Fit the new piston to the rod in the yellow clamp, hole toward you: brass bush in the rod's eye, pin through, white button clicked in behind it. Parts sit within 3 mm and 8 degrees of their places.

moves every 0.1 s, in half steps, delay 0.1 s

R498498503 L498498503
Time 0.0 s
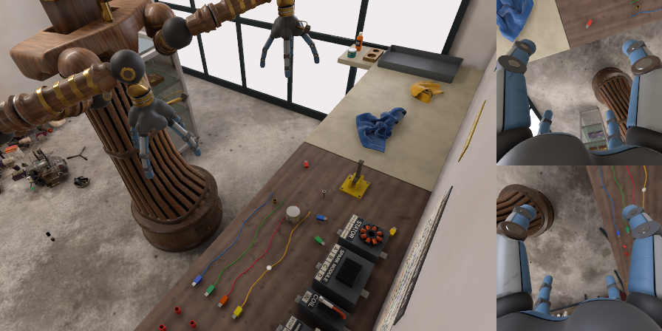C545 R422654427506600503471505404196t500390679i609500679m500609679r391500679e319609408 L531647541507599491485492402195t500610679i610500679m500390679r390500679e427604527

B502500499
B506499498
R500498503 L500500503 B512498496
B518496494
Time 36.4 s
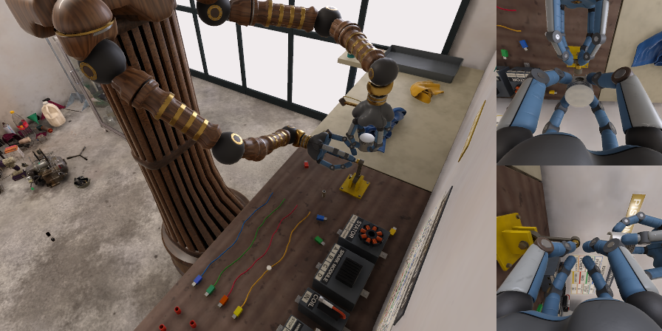C545 R584713462580500440459426446026t500478678i522500679m500523679r477500679e469665435 L594690459502600501480499598046t500533678i532500678m500467678r466500678e568617560

R507494487
R510496490
R510498493
R507498493
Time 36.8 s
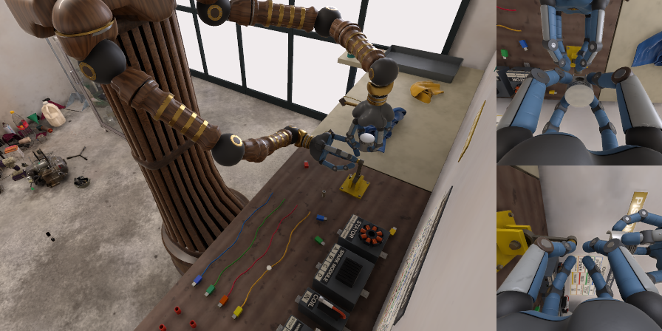C545 R587712459580500440460426446026t500478678i522500679m500523679r477500679e469664432 L594690459502600501480499598046t500533678i532500678m500467678r466500678e568617560

R503498492t500499501
hold
hold
hold
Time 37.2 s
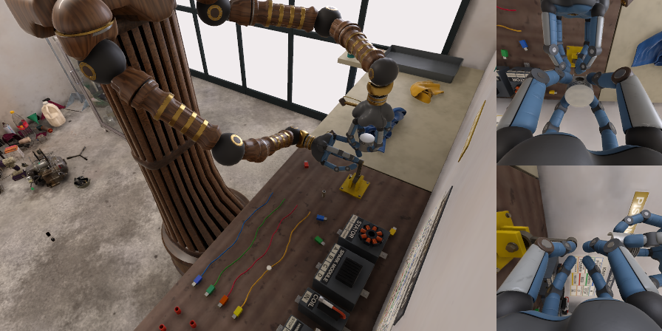C545 R588712458580500440460426446026t500477679i522500679m500523679r477500679e469664432 L594690459502600501480499598046t500533678i532500678m500467678r466500678e568617560

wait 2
R491500506
R483502517
R471510533
R464516546
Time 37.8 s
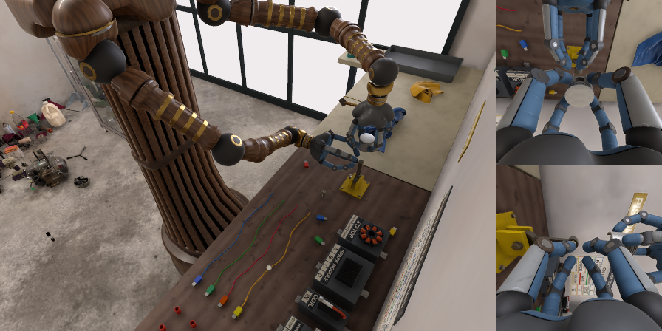C545 R586713461580500440460426446026t500477679i522500679m500523679r477500679e469664432 L594690459502600501480499598046t500533678i532500678m500467678r466500678e568617560

R466516544
R474510533e486522529
R487504515e489516519
Re497506510
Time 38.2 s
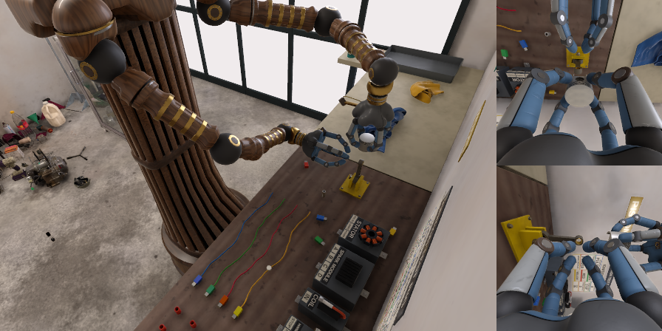C545 R580717469580500440460426446026t500477679i522500679m500523679r477500679e466669438 L594690459502600501480499598046t500533678i532500678m500467678r466500678e568617560

hold
hold
R494498498501498506500 L499498502
R491498496502496511500 L500498503
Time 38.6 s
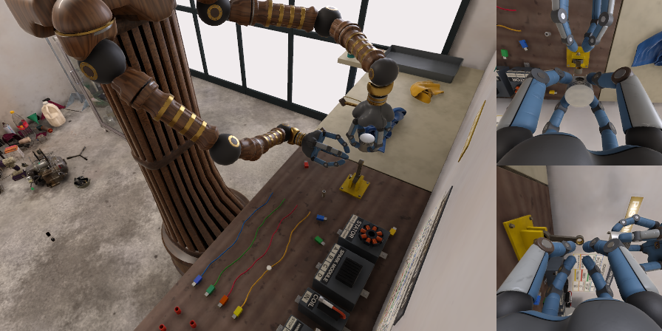C545 R580717469580501440460426446026t500477679i522500679m500523679r477500679e465670439 L594690459502600501480499598046t500533678i532500678m500467678r466500678e568617559

R486500492503492520500 L505498504
R481500489506488526500 L506500505499502502500
R481500486506488529500 L508502506
R479502488507486532500e488486437 L510502507
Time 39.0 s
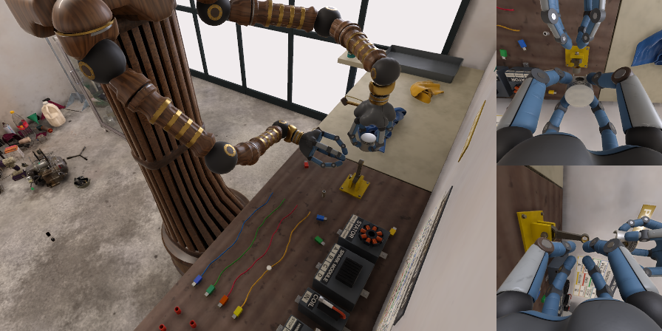C545 R577718468583516446477422441026t500477679i522500679m500523679r477500679e463669428 L596691460501600501481499598046t500533678i532500678m500467678r466500678e568618560

R481502489507486532500e490482439 L511500508498500499500
R479502488507486532500e488484445 L511500508
R479502488508488533500e490482449 L511500508
R481502489508488533500 L511500505
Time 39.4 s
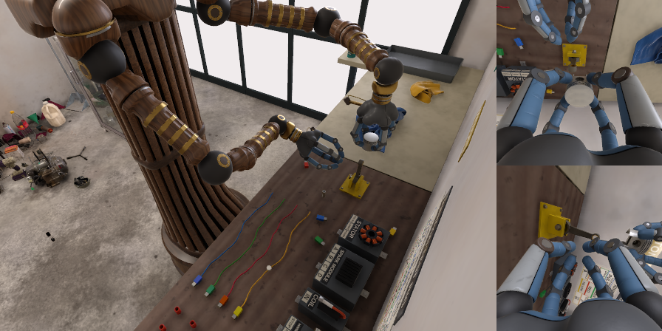C545 R573720466581539456503423436026t500477679i522500679m500523679r477500679e459666414 L599691462501600500482500598046t500533678i532500678m500467678r466500678e568618561

R482502487508486533500 L511500505499498502500
R481502486508486533500 L508500506
R482504487508486533500e501472464 L505500506
R482502487507486532500e505468469 L502498504
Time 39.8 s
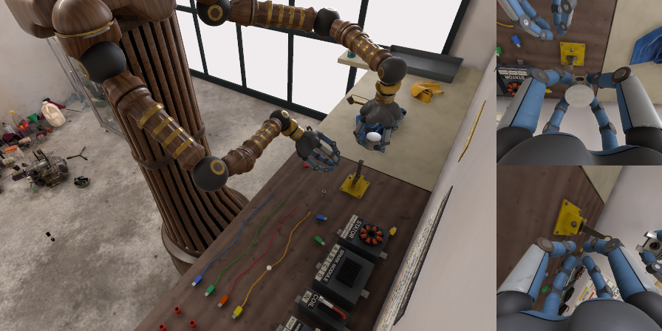C545 R568722464572561468529431434026t500477679i522500679m500523679r477500679e457662404 L602692463500600499481501598046t500533678i532500678m500467678r466500678e567619562

R482502487507486532500e505468472
R482502487508488533500e508470476
R482504487508488533500e511470481
R482504487507486535500
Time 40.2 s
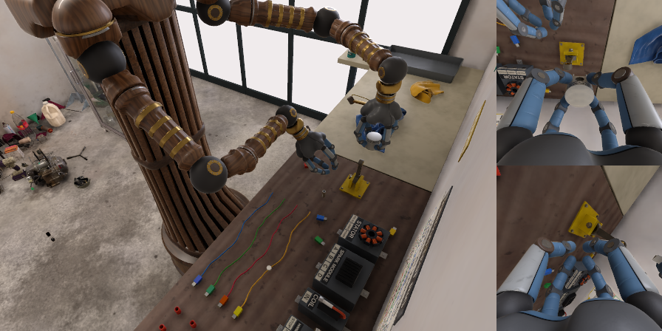C545 R564723462558578478551444435026t500477679i522500679m500523679r477500679e458656397 L602692463500600499481501598046t500533678i532500678m500467678r466500678e567619562

R484506484507486535500
R488506482508488533500
R492510474508488533500
R495514469508486533500
